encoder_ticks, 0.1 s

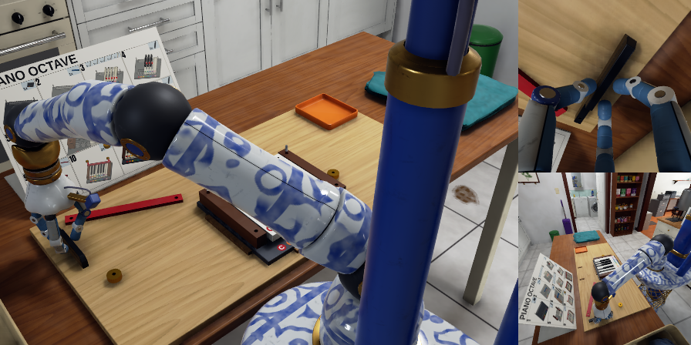R joints -39 54 -27 68 25 64 -80, 595 238 47, 0 0 -100, 0 100 0, 24, tips 0 -20 147, 17 10 146, -17 10 146. Torso joints 478. Base. Camera -242 447 765, 62 -51 -59, -65 -76 -2
1610,2660,1736,2818,2327,2777,1140,24,0,-20,147,17,10,146,-17,10,146,478,0,0,2048

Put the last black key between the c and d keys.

1610,2660,1736,2819,2327,2776,1140,24,0,-18,147,16,10,146,-16,10,146,478,0,0,2048
